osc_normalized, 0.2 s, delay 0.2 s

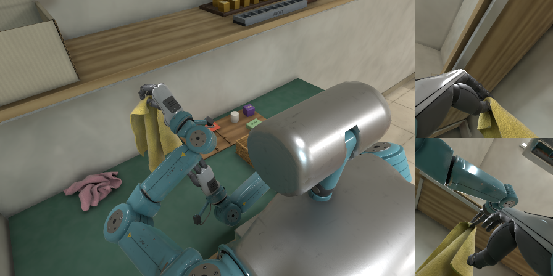R 469 87 238, 95 21 24, -24 -5 97, 70, tips 15 4 124, 21 89 125, 4 89 125. L 586 116 413, 91 26 -31, -30 -9 -95, 0, tips 14 -36 125, 25 -49 125, 4 -50 126. Base. Camera -37 298 794, 64 -38 -66, -55 -83 -6

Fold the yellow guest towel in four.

[0.000, 0.000, 0.000, 0.000, 0.000, 0.000, -0.46, 0.000, 0.000, 0.000, 0.000, 0.000, 0.000, 0.000, 0.000, 0.000, 0.000, 0.000, 0.000, 0.000, 0.000, 0.000, 1.00, 0.000, 0.000, 0.000, 0.000, 0.000, 0.000, 0.000, 0.000, 0.000, 0.000, 0.000, 0.000]
